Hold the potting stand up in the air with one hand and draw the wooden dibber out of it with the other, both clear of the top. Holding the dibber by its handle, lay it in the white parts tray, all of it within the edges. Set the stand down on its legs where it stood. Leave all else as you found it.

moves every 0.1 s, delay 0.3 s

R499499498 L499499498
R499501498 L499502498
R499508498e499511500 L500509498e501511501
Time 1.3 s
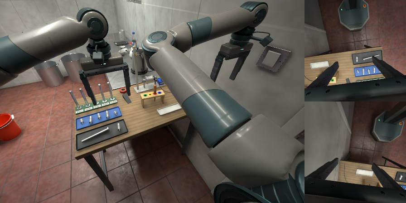C542 R583584379500600500409500459128e505537353 L458586352500600500409500458128e392539302

R500518499e499520500 L500518499e501520501
R500526499e499528500 L500526499e500528501
R500527499e499529500 L499528499e500528501
R500526499e499528500 L499527498e500528500
R499523498e500527500 L499523498e500526500
R499517498e500522500 L500517498e501522500
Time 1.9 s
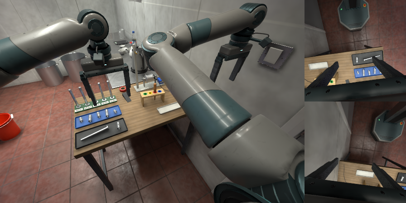C542 R583585379500600500409500459128e505538353 L458587352500600500409500458128e392539302

hold
hold
hold
hold
hold
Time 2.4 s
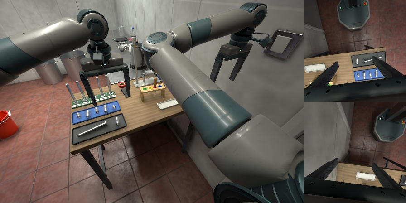C542 R583584379500600500409500459128e505538353 L458587352500600500409500458128e392539302

hold
R494501504502499502490e496493496 L500505504503500501487e501497500
R486504510505498505479e493481492 L502512511506501502473e502493499
R473509520510496509500e490468487 L504524523511502504500e506498502
R461513529513494513489e490471487 L507533533515502505487
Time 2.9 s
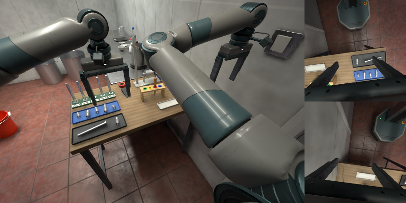C542 R583584379500600500409500459128e505538353 L458587352500600500409500458127e392539302

R453517536516492516500e491481490 L510541541519503507500
R448518540519491518490 L512544546521503508487
R446518542521490520500 L515544549523503508500
R445516541522490522489 L518542550524503508486
R445514540524489523500e511487501 L522539550525504509500
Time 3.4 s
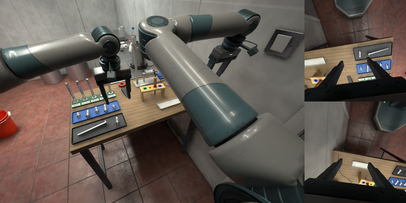C542 R569590391483597515413492451086e502527349 L460599365493598518408501461076e395539304

R445512539525489525490e517488505 L525536550525504509487
R447509538526488526500e524492509 L528533550526504509500
R449507535527488526500e534495514 L531530550526504509500
R453504531527488526500e537503517 L533527549527504509500
R459501525525489524500e535511518 L535522546526504509500
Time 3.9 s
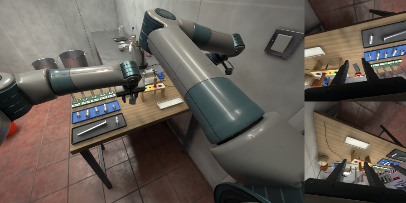C542 R546597409449576540427485434065e504523349 L469617387483585551406501466048e406549309

R470500517520491520500 L532517538522503508500
R480498511515494514500 L526511529518503506500
R489498505509497508500 L516505517
L507501507506501501500
hold
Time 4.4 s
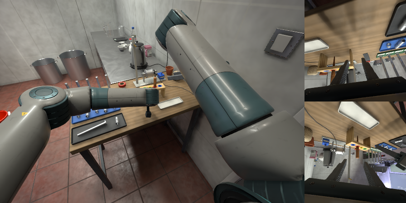C542 R528599421421538549444489418065e517525354 L483628406476559577404500471048e426562314

hold
hold
hold
hold
L499498498
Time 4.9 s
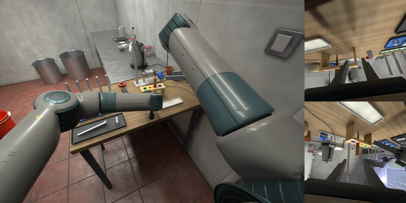C542 R526599422419531550445491417065e520527356 L486629410476553581404500472048e431566314

R499497497 L499497497
hold
hold
hold
hold
L498502503500500500495e503501500
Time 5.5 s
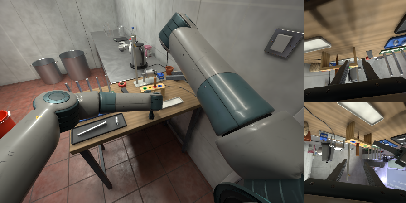C542 R526599422419531550445491417065e520527356 L486628409476553581404500472048e431566314

L497505508501500500491e506503500
L494511516
L493515523500500500496
L491520528500500500500
L491520530
L491518528
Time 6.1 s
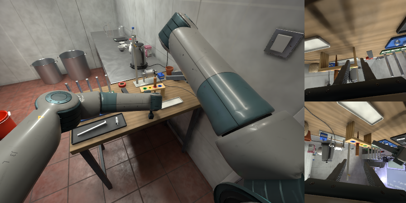C542 R526599422419531550445491417065e520527356 L485630412476553582404500472039e432567314

L492515524
L494510516
L495506510
hold
hold
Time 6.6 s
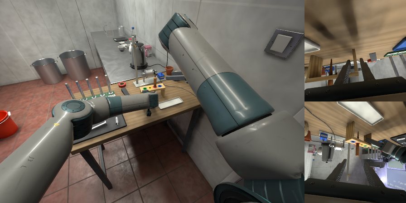C542 R526599422419531550445491417065e520527356 L481639425476553581404500472035e440575313

hold
L500498499500500500465
hold
hold
hold
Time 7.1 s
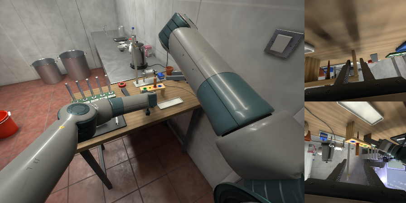C542 R526599422419531550445491417065e519527356 L480641428476553582404500472035e442577313

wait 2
R497499500502499502500 L499495498
R494498501504498505500 L499490498e500493501
R489498503508496508500 L499480498e498487503
R487497505511494511500 L500472498e494482502
R486496505513493513500 L500464498e494479503
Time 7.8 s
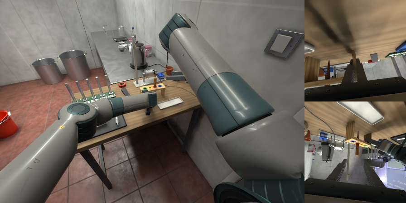C542 R525599422418530549446491416065e520527356 L481640428476553581404500472010e442577313

R487496504514493514500 L500462499e494479502
R490496502512495512500 L500466499e497481502
R493496500509496509500 L499475499
R497496499 L499485498
hold
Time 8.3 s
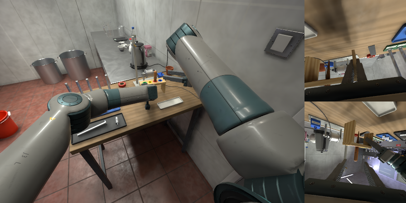C542 R520598424411508545455497411065e526534360 L481628427476553581404500472010e439568314

hold
hold
R494499501500500500489
R487499505500500500479
R476499510
R467499514500501500500
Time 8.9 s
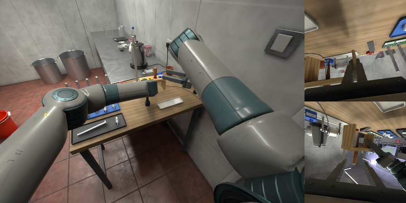C542 R519597425409500543457500409065e529538361 L480623427476553581404500472010e438564315

R464499514
R466498513
R475498510
R484498506
R493498503
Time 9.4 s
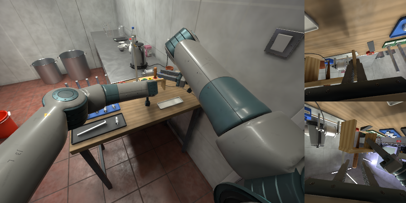C542 R509597430410499543457500410044e524537360 L480623427476553581404500472010e438564315

R497498500
hold
R499498498500500499460
R499499498500500499460
R499499498500500500466
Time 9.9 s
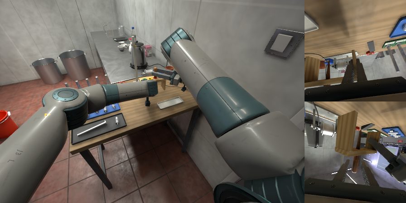C542 R502597433410500543457500410044e521537359 L481623427476553581404500472010e438564315

hold
hold
L500498498501500499500
hold
hold
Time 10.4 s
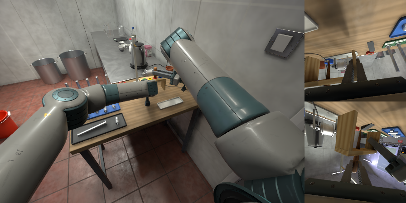C542 R502597433410500543457500410019e521537359 L480623427476553581404499472010e438564315

hold
R500493499
R500487499
R500473499
R500462499
R499452498
R499446498500499499500
R501447496500499497500
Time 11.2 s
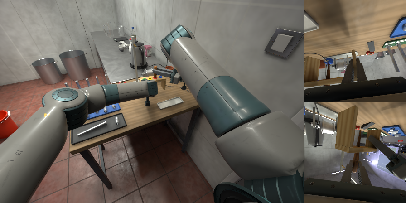C542 R502594433410500543457499410019e521534358 L481623427476553582404500472010e438564315

R504451493500497494500 L499498498
R509465484500494487500 L494498496
R513478476500490479500 L488498493
R518493470500487472500e490483489 L477498489
R519505467500485468500e496479488 L467498484
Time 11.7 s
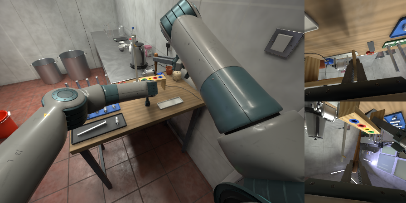C542 R503573432409503542458500409019e520518353 L481623427476553582404500472010e438564315

R521520466500485466500e496484490 L459498481
R521533467500484466500e488497493 L457499479
R519546470500485466500e476514497 L457498479
R517556475500485467500 L459499480
R513563480500486468500 L467499484e468496491
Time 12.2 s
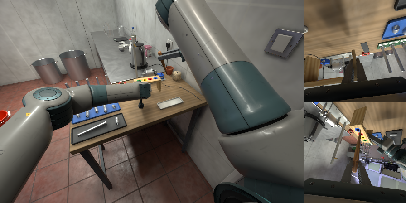C542 R510571421411538526477513404019e517508347 L470623423476553582404500472010e425563314

R511565483499486470500 L476499488e478495493
R509565487499487471500 L487498493e490497497
R508565489500488472500
R506565492501488472500
R504564494501488472500
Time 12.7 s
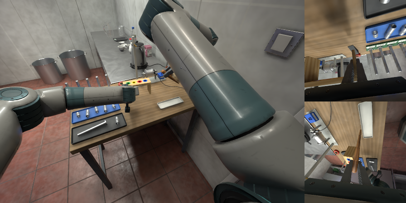C542 R517594411436576509506517402019e504517346 L455623416477553582404500472010e408560310

R503561497500488472500
R502557498500489473500
R502544499500490477500
R501531498501493483500
R501516498501496490500
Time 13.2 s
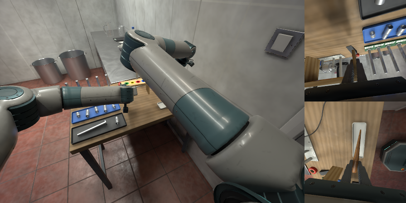C542 R520622408471596499529508405019e489537343 L454622415476553582404500472010e407559309

hold
hold
hold
R500502499
R500507500
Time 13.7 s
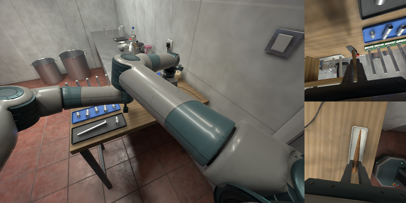C542 R521636408495600498540500408019e481549339 L454622415476553582404500472010e407559309

R500515500500500501500
R500520500
R500522499
R500521499
R500515499
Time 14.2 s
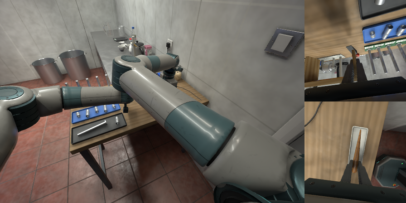C542 R521638408495600497540500408019e481551339 L454622415476553582404500472010e407559309

R500509499
R500504498
hold
hold
hold
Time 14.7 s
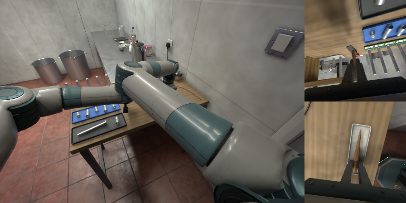C542 R521647409494600497540500408019e482556340 L454622415476553582404500472010e407559309

R500499499500500500510
R500499499500500500509
hold
hold
R500496499
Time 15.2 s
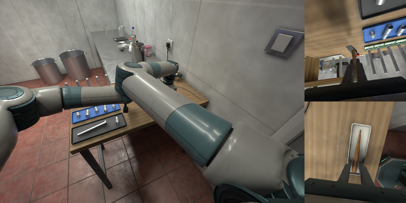C542 R521647408494600497540500408029e482556340 L454622415476553582404500472010e407559309

R500491499
R501481499e503489503 L502500500
R504471499 L507501501
R510463500500500500540 L515504505
R518458501500500500540 L525508510
R526457502499500500540 L533511514
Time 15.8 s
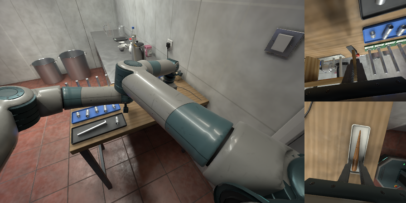C542 R521644408494600497540500408028e482555340 L454623416476553582404500472010e407559309

R534458503500500500510 L538513516e545517510
R539463503 L540513516e546516507
R541467503 L540514516e550517506
R537473502 L537516515
R529479502 L531518513
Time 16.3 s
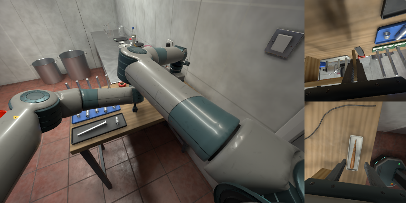C542 R531627410494600497540500408070e486545342 L466628421476553581404500472010e419564312

R518486501 L522520508
R508492500 L513521504
L505518501
L501514499
L500507498
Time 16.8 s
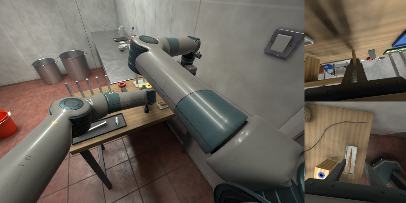C542 R544618411493600497540500408070e493539347 L480636427476553581404500472010e438572314

hold
hold
hold
R500499499 L500500499499501500530
hold
hold
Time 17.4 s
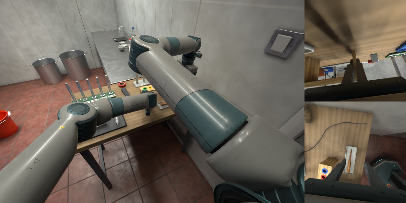C542 R544618411494600497540500408070e494539347 L481641428476552582404500472010e442577313

hold
L499498497
L500495493
L503491487
L506484477e487487503
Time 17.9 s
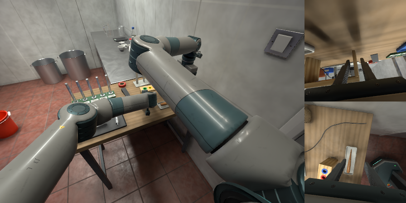C542 R544618411494600497540500408070e494539347 L481641428477553581404500473040e442577313

L509478469e482481502
L509471464e482477503
L510467463e483475502
L508467468500499500500
L506471476
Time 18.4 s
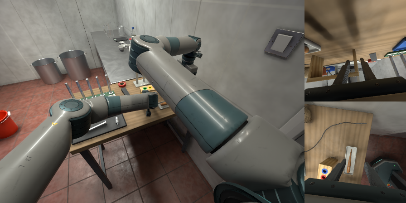C542 R544618411494600497540500408070e494538347 L482637421477553582404500473040e437572314

L504480486
hold
L500496497
hold
hold
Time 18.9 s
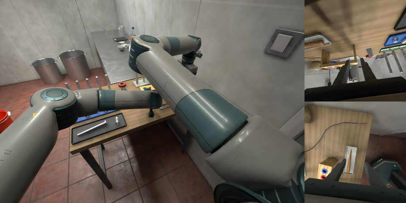C542 R544617411494600497540500408070e494538347 L486625410477553582404500473040e431563314

hold
hold
hold
hold
hold
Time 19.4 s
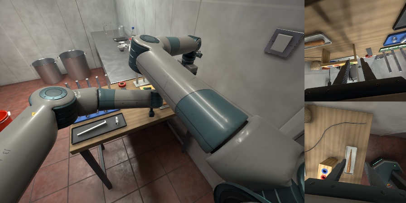C542 R544618411494600497540500408070e494538347 L486624409476553581404500472040e431563314

hold
hold
hold
hold
hold
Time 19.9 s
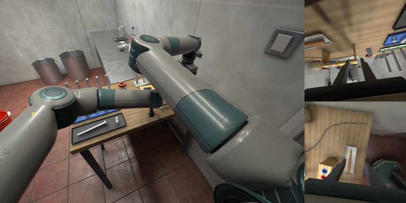C542 R544618411494600497540500408070e494538347 L486624409476553581404500472040e431563314

done
